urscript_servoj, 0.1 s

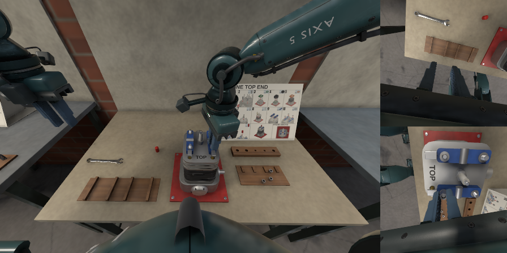R joints 144 16 -132 116 -44 57 142, 360 -69 245, 1 0 -100, 97 24 1, 12. L joints 107 70 -80 111 107 -112 -135, 374 331 317, -1 0 -100, 0 -100 0, 29. Torso joints 351. Base. Head 0 41. Camera 113 0 527, 75 0 -66, 0 -100 0
servoj([2.5161, 0.2746, -2.2978, 2.0167, -0.7760, 1.0023, 2.4714]) # right
rq_move(226) # right
servoj([1.8697, 1.2223, -1.3886, 1.9425, 1.8605, -1.9620, -2.3494]) # left
rq_move(188) # left
set_torso([0.351])
set_base([0.000, 0.000, 0.0000])
set_head([-0.0014, 0.7194])

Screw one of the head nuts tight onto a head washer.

servoj([2.4320, 0.3447, -2.2018, 2.0185, -0.8826, 1.0793, 2.0532]) # right
rq_move(191) # right
set_base([0.000, 0.000, 0.0001])
